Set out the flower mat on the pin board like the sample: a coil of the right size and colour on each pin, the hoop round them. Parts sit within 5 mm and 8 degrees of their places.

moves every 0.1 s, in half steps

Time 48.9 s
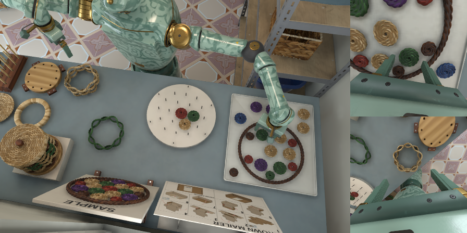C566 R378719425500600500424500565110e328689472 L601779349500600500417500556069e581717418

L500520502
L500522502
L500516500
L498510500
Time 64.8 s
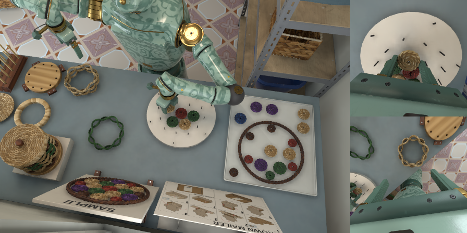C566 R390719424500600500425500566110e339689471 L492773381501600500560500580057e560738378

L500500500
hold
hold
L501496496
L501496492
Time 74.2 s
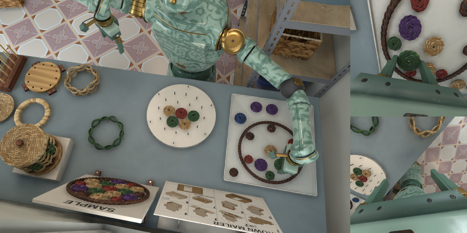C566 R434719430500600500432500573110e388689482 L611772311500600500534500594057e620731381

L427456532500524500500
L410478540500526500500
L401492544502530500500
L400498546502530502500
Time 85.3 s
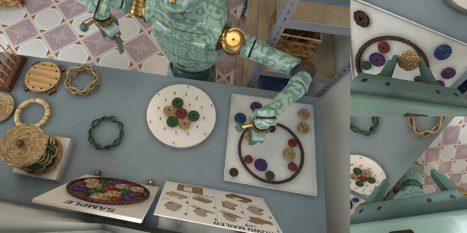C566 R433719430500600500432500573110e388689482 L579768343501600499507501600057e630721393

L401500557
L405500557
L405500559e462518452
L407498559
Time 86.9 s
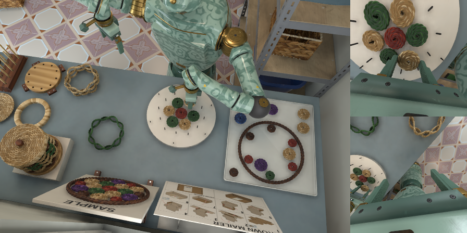C566 R433719430500600500432500573110e388688482 L517772387500600500507500600057e582730359

hold
L500500500
hold
L500502498
L500504498
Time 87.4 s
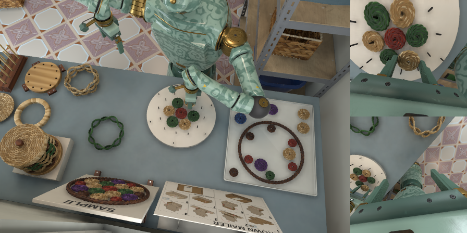C566 R433719430500600500432500573110e388688482 L517772387500600500507500600057e582730359

L500508498
L500510500
L502510500
L502510502e498516502
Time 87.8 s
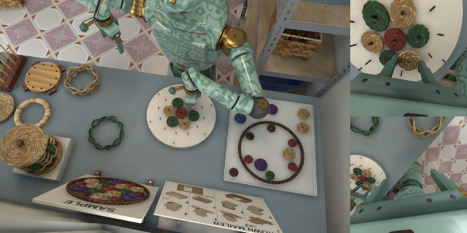C566 R433719430501600500432500573110e388688482 L517774387500600500507500600057e582732360

L500510502
L500512502
L500510500
L502510500
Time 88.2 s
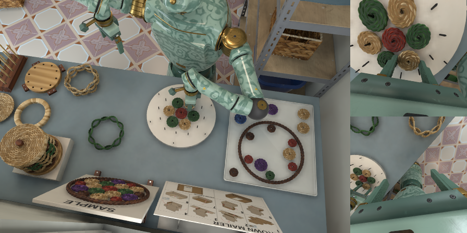C566 R433719430500600500432500573110e388689482 L517777387500600500507500600057e582735360

L502510500
L500512500
L500510502
L500506502
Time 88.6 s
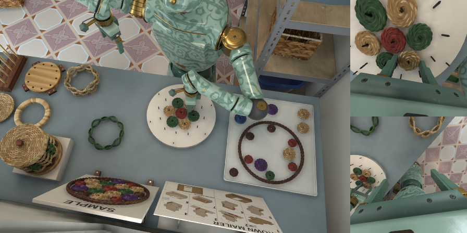C566 R433719430500600500432500573110e388689482 L517779387500600500507500600057e582736360

L500498500
hold
hold
L502500502
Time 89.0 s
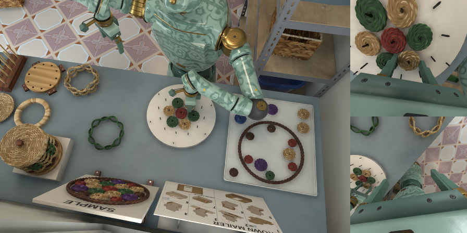C566 R433719430500600500432500573110e388689482 L517779387500600500507500600057e582736360

hold
hold
hold
L500500502500500500510
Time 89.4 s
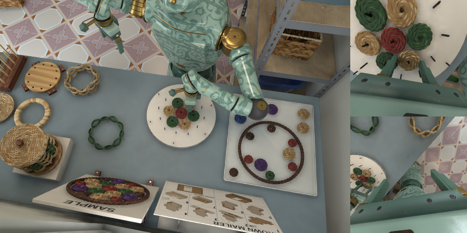C566 R433719430500600500432500573110e388689482 L517779387500600500507500600057e583736360

L500500502500500500506
hold
hold
hold
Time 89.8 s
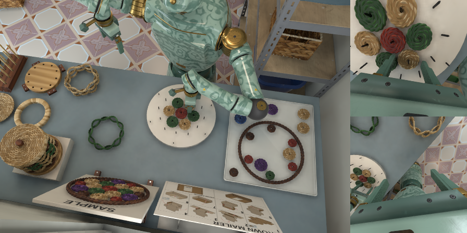C566 R433719430500600500432500573110e388689482 L517779387500600500507500600066e582736360

hold
hold
hold
L500492500
L500474500
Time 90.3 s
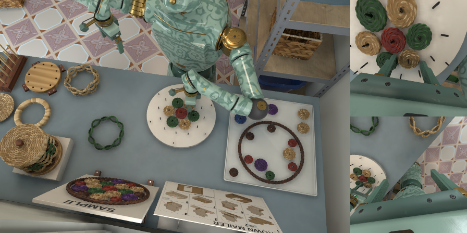C566 R433719430500600500432500573110e388689482 L517778387500600500507500600063e582736360

L511458493500496500500
L534450476500490500500
L559456458500482500500
L577474444500474500500
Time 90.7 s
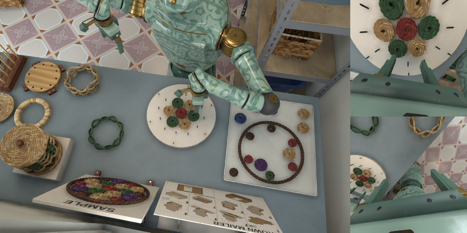C566 R433719430501600500432500573110e388689482 L525768381500600500497500600063e591728362

L585490439500468500500
L590498438500466500500
L592500438500466498500
L594500439500464498500
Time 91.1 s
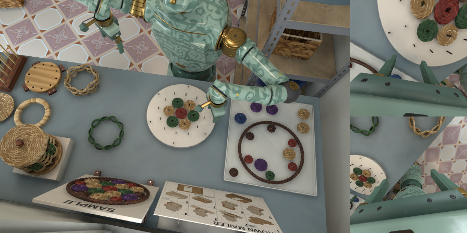C566 R433719430501600500432500573110e388689482 L544768367500600501473499596063e612726374

L593500443500464500506
L593500444500462500500
L592498446498464498500
L590500446498464498500
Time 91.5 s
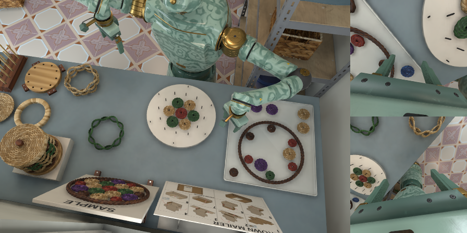C566 R433719430501600500432500573110e388689482 L563768356500600500448500585069e625724387

L592500448500462498500
L592500450500462500500
L592500452498464500500
L591500454498464498500
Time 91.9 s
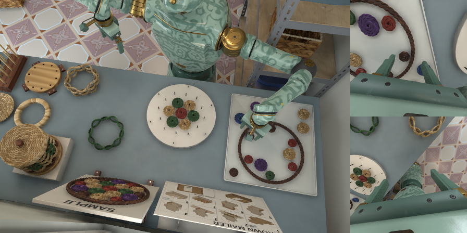C566 R433719430501600500432500573110e388689482 L583768345499600500427499568069e631721396

L591500454500464498500
L595500455500464500500
L599498456498462500500
L599498457498464498500
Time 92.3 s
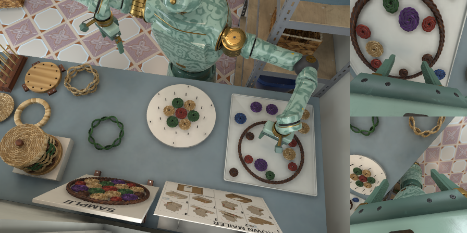C566 R434719430500600500432500573110e388689482 L604768335500600500411500546069e633720400

L597502457500466498500
L595510459500468500500
L588522464498470500500
L570536474498476498500
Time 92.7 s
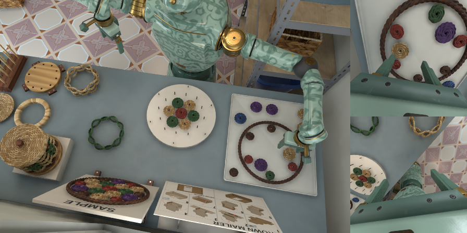C566 R434719430500600500432500573110e388689482 L623771327499600500403499524069e633720399

L545544482500482498500
L522540489500490500500
L507530495498496500500
L502514500
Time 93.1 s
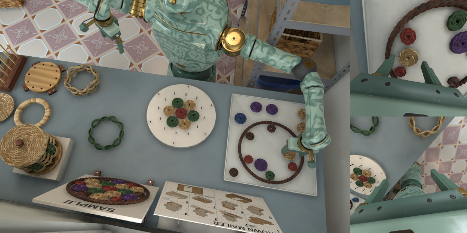C566 R434719430500600500432500573110e388689482 L628779325500600500402500518069e632721397

hold
hold
L498500500
L498502500
L498510502
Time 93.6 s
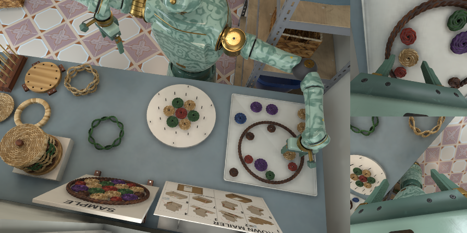C566 R433719430500600500432500573110e388689482 L628779325500600500402500518069e632721397

L500518502
L502522502
L500520500
L500514500
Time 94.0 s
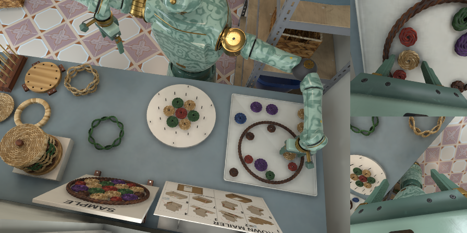C566 R434719430500600500432500573110e388689482 L628783325500600500402500518069e632721397

L500506500
L500502502
hold
hold
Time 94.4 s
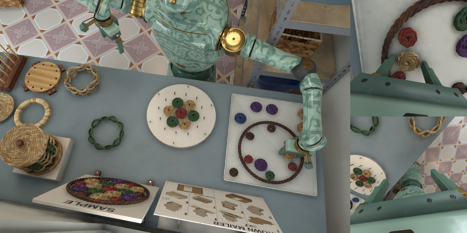C566 R433719430500600500432500573110e388689482 L628784326500600500402500518069e632722397

L500498500500500500480
hold
hold
hold
L502492500
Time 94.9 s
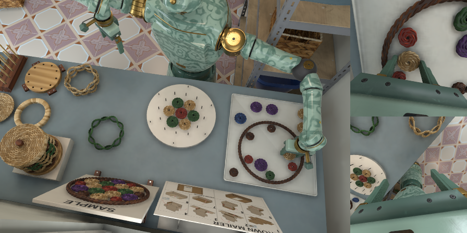C566 R433719430500600500432500573110e388689482 L628784325500600500402500518057e632722397

L502474500
L493452503
L475432507
L450430511
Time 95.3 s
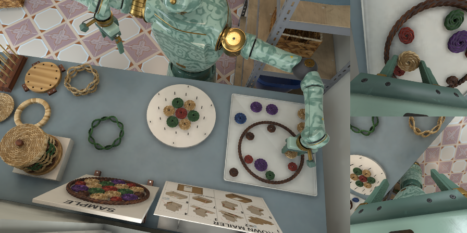C566 R434719430500600500432500573110e388689482 L626775326500600500402500518057e632721398

L423452517
L404478521
L394492521
L392498521
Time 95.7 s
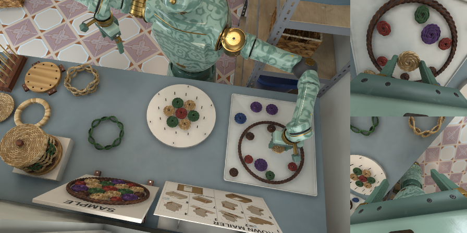C566 R433719430500600500432500573110e388689482 L607769329501600500402501518057e632720397

L390500523
L392500523
L392500523
L392500523500500500500e472516456
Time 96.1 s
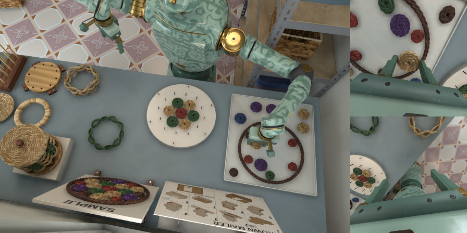C566 R433719430500600500432500573110e388689482 L584769334500600500402500518057e628723390

L392498523e464510453
L394496521e457512449
L392500523
L394500523
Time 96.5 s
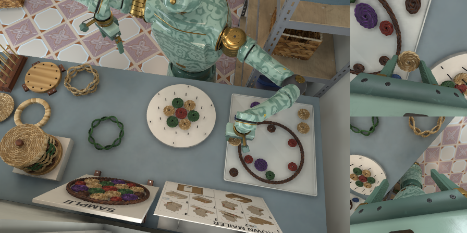C566 R433719430500600500432500573110e388689482 L561769339501600500402501517057e619726380

L392498523
L392498523
L392500523
L392498523
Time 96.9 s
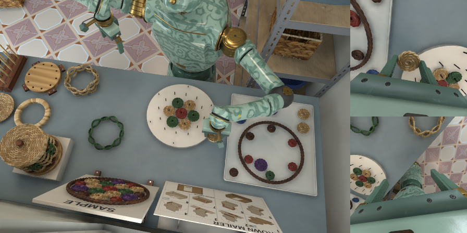C566 R433719430500600500432500573110e388689482 L538769343501600500402501517057e604728368

L394498523
L394498523
L396500522
L400502520
